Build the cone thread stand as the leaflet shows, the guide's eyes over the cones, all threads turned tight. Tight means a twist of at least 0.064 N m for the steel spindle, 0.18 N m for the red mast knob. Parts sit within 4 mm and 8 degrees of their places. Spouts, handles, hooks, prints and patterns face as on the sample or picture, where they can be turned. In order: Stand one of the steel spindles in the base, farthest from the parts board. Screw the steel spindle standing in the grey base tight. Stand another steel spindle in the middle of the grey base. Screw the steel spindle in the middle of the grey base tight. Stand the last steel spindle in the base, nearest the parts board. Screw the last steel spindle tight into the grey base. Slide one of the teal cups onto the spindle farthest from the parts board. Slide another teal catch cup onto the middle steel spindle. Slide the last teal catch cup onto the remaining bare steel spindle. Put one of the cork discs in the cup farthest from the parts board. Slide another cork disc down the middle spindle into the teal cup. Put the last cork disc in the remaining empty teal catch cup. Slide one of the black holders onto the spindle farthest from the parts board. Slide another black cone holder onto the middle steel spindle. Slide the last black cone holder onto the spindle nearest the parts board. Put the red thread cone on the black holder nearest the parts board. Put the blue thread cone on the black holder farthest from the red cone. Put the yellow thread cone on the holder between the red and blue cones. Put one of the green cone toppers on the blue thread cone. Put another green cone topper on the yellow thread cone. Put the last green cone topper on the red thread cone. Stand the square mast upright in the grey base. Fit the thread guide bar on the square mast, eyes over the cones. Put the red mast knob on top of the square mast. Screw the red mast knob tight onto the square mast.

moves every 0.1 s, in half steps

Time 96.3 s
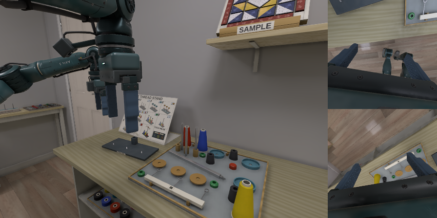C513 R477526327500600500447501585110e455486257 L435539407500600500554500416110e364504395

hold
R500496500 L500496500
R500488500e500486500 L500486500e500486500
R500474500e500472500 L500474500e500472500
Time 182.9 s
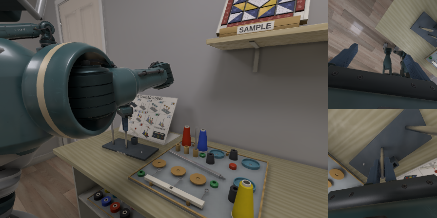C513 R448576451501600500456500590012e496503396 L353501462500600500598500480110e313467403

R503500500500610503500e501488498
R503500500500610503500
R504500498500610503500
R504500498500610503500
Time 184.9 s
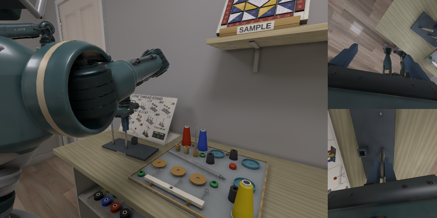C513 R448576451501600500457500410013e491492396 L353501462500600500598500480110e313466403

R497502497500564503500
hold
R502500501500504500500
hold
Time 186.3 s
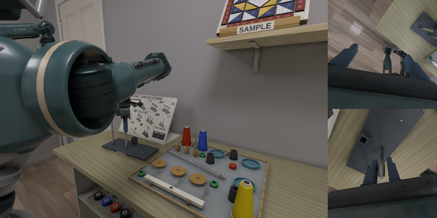C513 R448576451500600500538500408022e493495396 L353501462500600500598500480110e313466403

R498500499500390500500e503506500
R500500500500390500500
R500500500501392498500
R500500500501392498500
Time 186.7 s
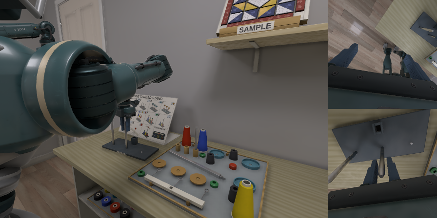C513 R448576450500600500593500464022e494497396 L353501462500600500598500480110e313466403

R500500500500392500500
R502500501500392500500
R500500500501390498500
R500500500501390498500
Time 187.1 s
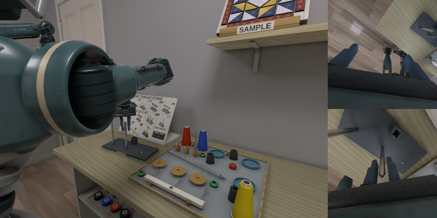C513 R448576450501600500590499543022e495499396 L353501462500600500598500480110e313466403

R500500500500392500500
R500500500500392500500e504506498
R500500500500392500500
R500500500500390500500
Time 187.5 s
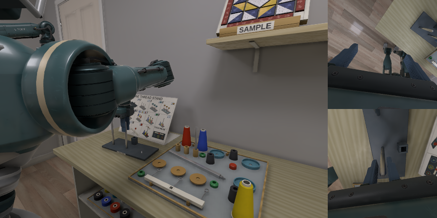C513 R448576450500600500531500595022e496501396 L353501462500600500598500480110e313466403

R502500501500390500500
R502500501501392498500
R500500500501392498500e501500498
R498500499500392500500
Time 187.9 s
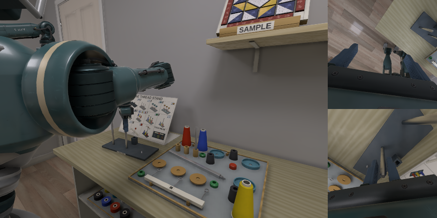C513 R448576451501600500453500588022e496503396 L353501462500600500598500480110e313466403

R500500500500392500500
R500500500500390500500
R500500500500390500500
R500500500500392500500
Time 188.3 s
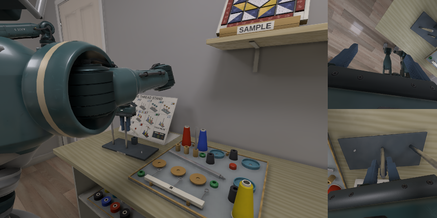C513 R448576451500600500404500527022e497504396 L353501462500600500598500480110e313466403

R500500500501392498500e500500500
R500502500501398498500
R500500500500436500500
R500500500500476500500
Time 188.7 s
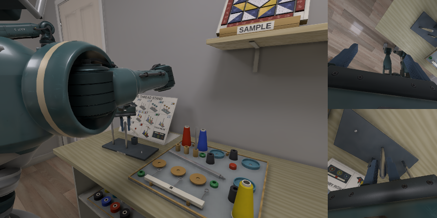C513 R448576451500600500405500469022e497505396 L353501462500600500598500480110e313466403

hold
R500500500500500500478
hold
hold
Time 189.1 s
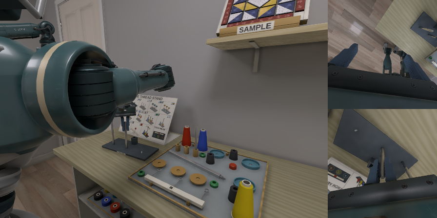C513 R448576450500600500405500468012e497505396 L353501462500600500598500480110e313466403

hold
R500500500500508500500
R500500500500546500500
R500500500500586500500
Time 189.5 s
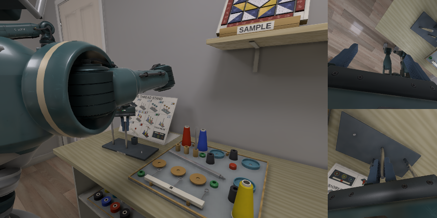C513 R448576450501600500400501491012e497505396 L353501462500600500598500480110e313466403

R502500501499604502500
R502500501499608502500
R503500500499610502500e496488502
R503500500499610502500
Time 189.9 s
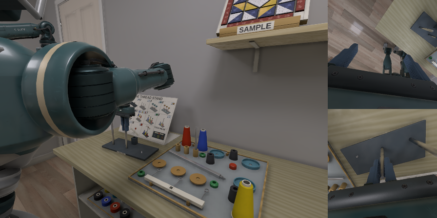C513 R448576451501600500424501565012e496503396 L353501462500600500598500480110e313466403

R503500500499608502500
R503500500500608503500
R503502500500610503500
R503502500500610503500
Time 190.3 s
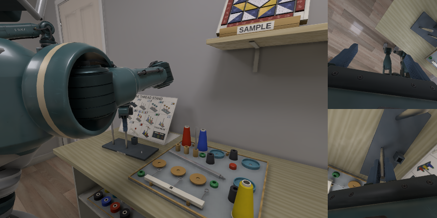C513 R448576451501600500495500600012e496502396 L353501462500600500598500480110e313467403

R504502498500610503500
R504502498500610503500
R503502497500610503500
R503502497499608502500e501490498
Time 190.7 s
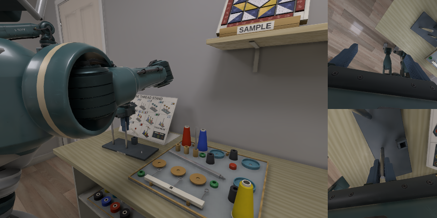C513 R448576451501600500569499572012e495501396 L353501463500600500598500480110e313467403

R503502497499608502500
R503502497500608500500
R501502496499610502500
R501502496499610502500e498488499
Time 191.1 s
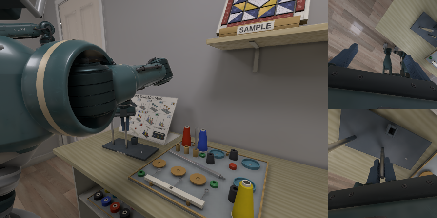C513 R448576451501600500600499500012e495499396 L353501463500600500598500480110e313466403

R501502496499608502500
R501502496499608502500
R500502494499608502500
R498502496499608502500
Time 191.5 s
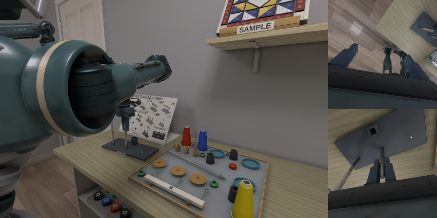C513 R448576451501600500569499428012e494497396 L353501463500600500598500480110e313466403

R498502496499610502500
R498502496500610503500e496484499
R498502496500608503500
R497502497500608503500
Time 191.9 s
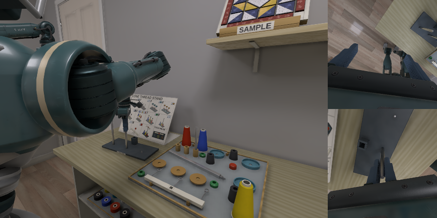C513 R448576451501600500495500400012e492494396 L353501463500600500598500480110e313466403

R497502497500608503500
R497502497500602503510
R497502497500564503500
hold
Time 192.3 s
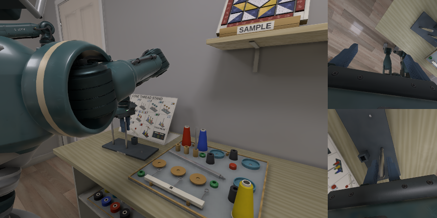C513 R448577450500600500441500419022e491492397 L353501462500600500598500480110e313466403

R502500501500504500500
hold
hold
hold
R500500500500454500500
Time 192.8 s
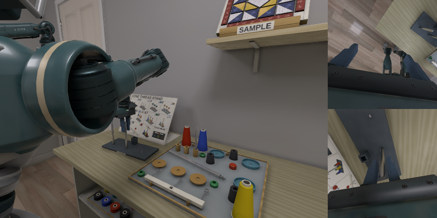C513 R448577451501600500440500420022e491492397 L353501462500600500598500480110e313466403

R500500500500410500500
R500500500500392500500
R500500500502392501500
R500500500502392501500e506508500
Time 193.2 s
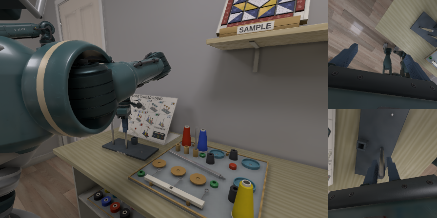C513 R448577450500600500509500400022e493495396 L353501462500600500598500480110e313466403

R500500500501390498500
R499498502501390498500
R500500500500392500500
R503502500500392500500
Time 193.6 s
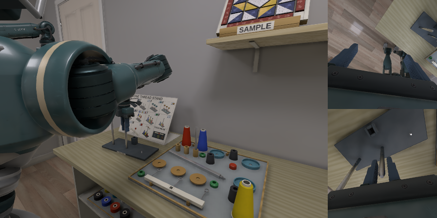C513 R448577451500600500578500438022e494497396 L353501462500600500598500480110e313466403

R500500500501392498500
R500500500503392500500
R500500500500390500500
R500500500500390500500e504506498
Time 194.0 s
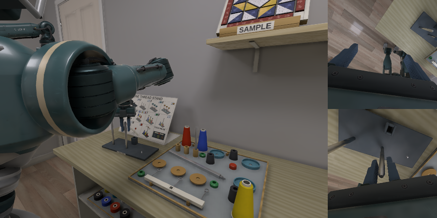C513 R448577450500600500599500514022e495500396 L353501462500600500598500480110e313466403

R499500502500392500500
R500500500501392498500
R500500500501392498500
R501500498500392500500
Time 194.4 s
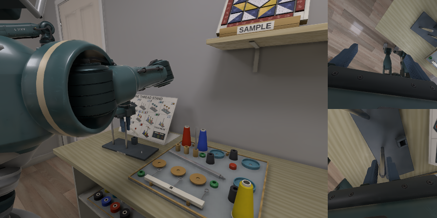C513 R448577450501600500558499581022e496501396 L353501462500600500598500480110e313466403

R500500500500390500500
R502500501500390500500e501500498
R500502500500392500500
R500500500500392500500
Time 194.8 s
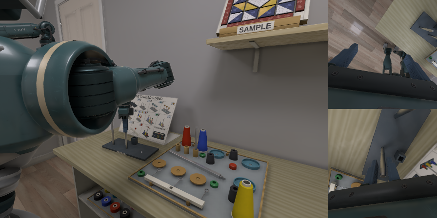C513 R448577450500600500481500598022e496502396 L353501462500600500598500480110e313466403

R500500500501392498500
R500500500501392498500
R500500500500390500500
R502500501500390500500
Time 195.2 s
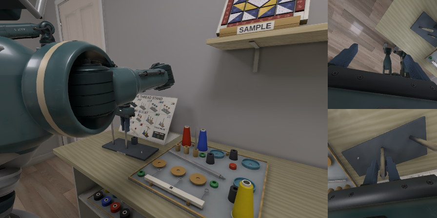C513 R448577450501600500416500554022e497504396 L353501462500600500598500480110e313466403

R500500500500392500500
R500500500500392500500e500502500
R500500500501398498500
R500500500501436498500
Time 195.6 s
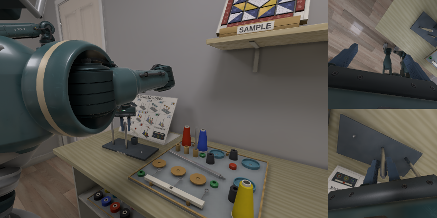C513 R448577451500600500402500479022e497505396 L353501462500600500598500480110e313466403

R500500500500476500500
R500500500
R500500500500500500478
hold
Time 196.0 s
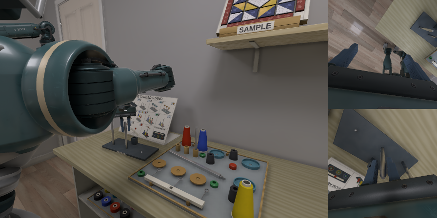C513 R448577450500600500405500468022e497505396 L353501462500600500598500480110e313466403

hold
hold
R502500501500508500500
R500500500500546500500
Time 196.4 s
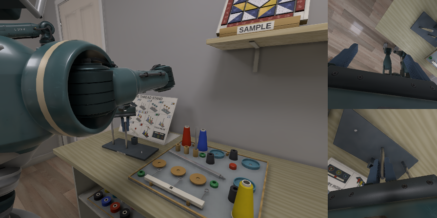C513 R448577450500600500405500470012e497505396 L353501462500600500598500480110e313466403

R500500500500586500500
R502500501499604502500
R502500501499608502500e496488502
R502500501499610502500
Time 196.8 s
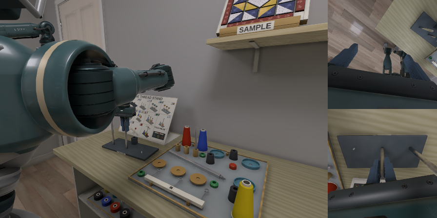C513 R448577450501600500408501539012e496504396 L353501462500600500598500480110e313466403

R503500500499610502500
R503500500500610503500
R503500500500610503500
R503500500500610503500
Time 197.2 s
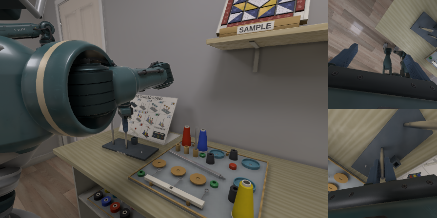C513 R448577451501600500465500594012e496503396 L353501463500600500598500480110e313466403

R503500500500608503500
R504500498500608503500
R504500498500610503500
R503500497500610503500e501488498
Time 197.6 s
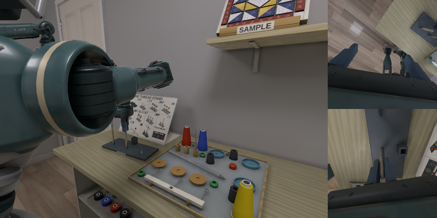C513 R448577451501600500544500590012e495502396 L353501463500600500598500480110e313466403

R503500497500608503500
R503500497502608501500
R503500497500610500500
R501500496499610502500
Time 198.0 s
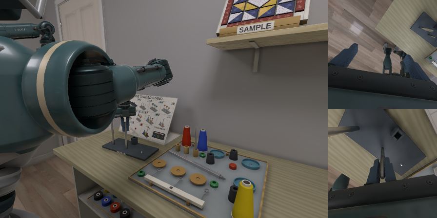C513 R448577451501600500595499530012e495500396 L353501463500600500598500480110e313466403

R501500496499608502500
R501500496499608502500
R500500494499608502500e496482499
R500502494499608502500
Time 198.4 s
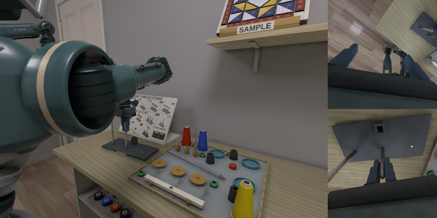C513 R448577451501600500588499452012e494498396 L353501463500600500598500480110e313466403

R498502496499610502500
R498502496499610502500
R498502496500608503500
R498502496500608503500
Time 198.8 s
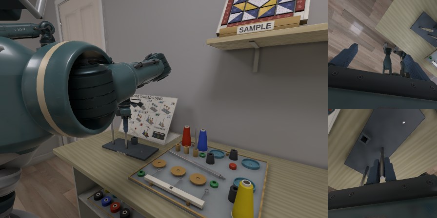C513 R448577451501600500526500403012e493495397 L353501462500600500598500480110e313466403

R500502497500610503500
R500502497500610503500
R501502498500604500510
R500502497500566500510
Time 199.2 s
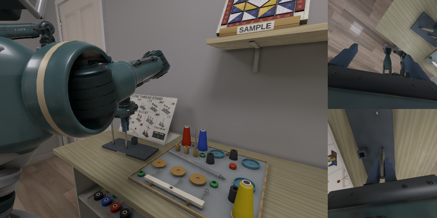C513 R448577451501600500449500414017e491493397 L353501462500600500598500480110e313466403

hold
hold
hold
hold
R500500500500454500500
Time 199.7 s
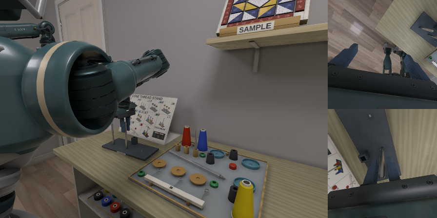C513 R448577450500600500441500419022e491492396 L353501462500600500598500480110e313466403

R500500500500410500500
R502500501500392500500
R502500501501390498500
R500500500501390498500e503504500
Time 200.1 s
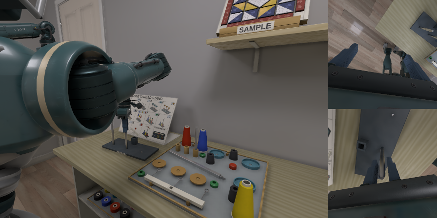C513 R448577451500600500510500400022e493495396 L353501462500600500598500480110e313466403

R498500499500390500500
R500498500500390500500
R500500500500390500500
R500500500501390498500
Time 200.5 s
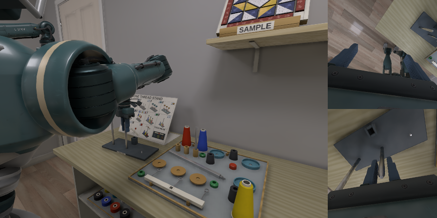C513 R448577450500600500579500439022e494497396 L353501462500600500598500480110e313466403

R500500500503392500500
R500500500502392501500
R500502500500398500500
R502500501500434500500
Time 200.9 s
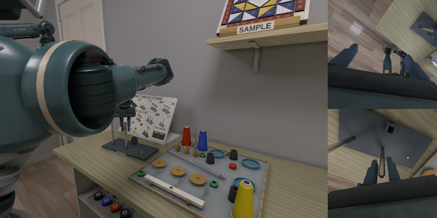C513 R448577450500600500599500514022e495500396 L353501462500600500598500480110e313466403

R500500500500476500500
R500500500
R500500500500500500478
R500500500
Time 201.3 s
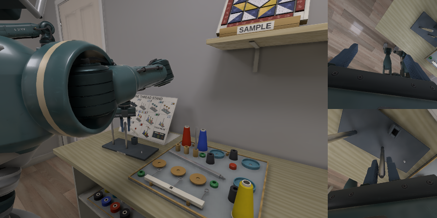C513 R448577450500600500597500525017e496500396 L353501462500600500598500480110e313466403

hold
hold
R500500500500508500500
R500500500500546500500
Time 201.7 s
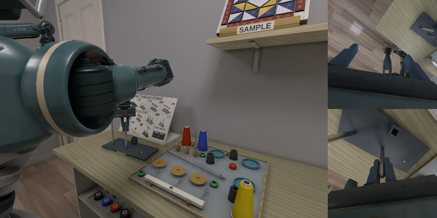C513 R448577450500600500597499522012e495500396 L353501462500600500598500480110e313466403

R500500500500586500500e493486502
R500500500499606502500
R500500500499610502500
R502500501500612503500
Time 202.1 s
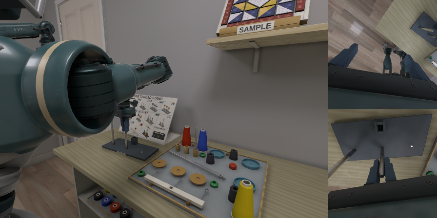C513 R448577450501600500589499454012e494498396 L353501462500600500598500480110e313466403

R502500501500612503500
R503502500500612503500
R503502500500610503500
R501502498500610503500e496484499
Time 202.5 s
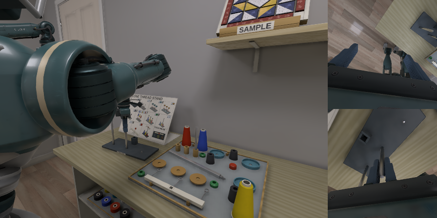C513 R448577451501600500527500404012e493496397 L353501463500600500598500480110e313466403

R503502500502612501500
R501502498500612500500
R500502497500604500510
R498502499500564500510
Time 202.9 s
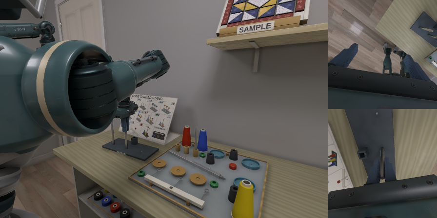C513 R448577451501600500450500414013e491492397 L353501462500600500598500480110e313466403

R498502499502524501500
hold
R500498500500500500500
R500500500
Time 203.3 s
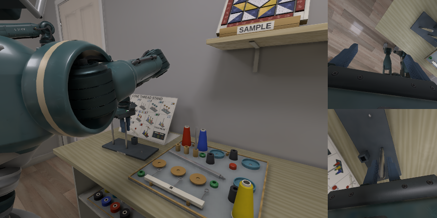C513 R448577450500600500441500420022e491492397 L353501462500600500598500480110e313466403

R500500500
hold
hold
R501484498500498500500
R505464497500496500500
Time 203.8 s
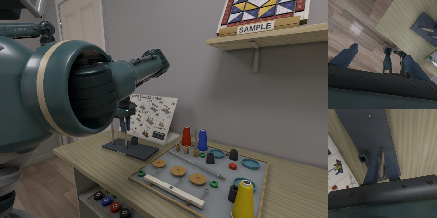C513 R448576450500600500441500419022e491491396 L353501463500600500598500480110e313466403

R514444491500488500500
R520434483500480500500
R529436475500470500500
R538446472500464500500
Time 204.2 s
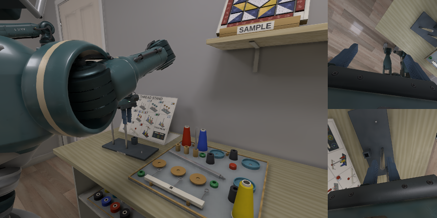C513 R452563447500600500453500412022e497484391 L353501462500600500598500480110e313466403

R542456473500462500500
R542464473500460500508
R544472474498460499500
R544476474498462499500
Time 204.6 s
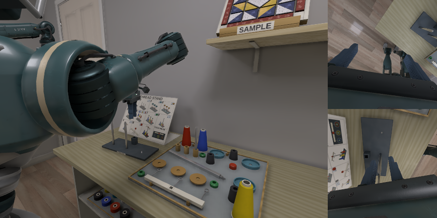C513 R462555441500600500481500402030e507481384 L353501462500600500598500480110e313466403

R544480477500462500500
R545482478501462498500
R545486478501462498500
R545488478500462500500
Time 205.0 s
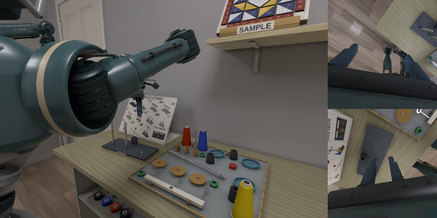C513 R471551436500600501509501400030e515481377 L353501462500600500598500480110e313466403

R547488480498462499500
R547490483498462499500e525498469
R546492484500460500500
R547494485500460500500
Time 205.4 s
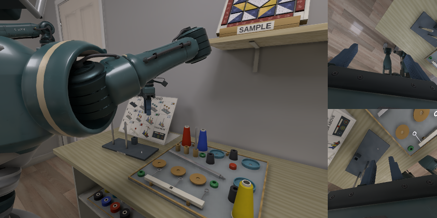C513 R481549432500600500538500407030e521482370 L353501462500600500598500480110e313466403

R549494487500462500500
R549496487500462500500
R547498488501462498500
R549498490500462497500
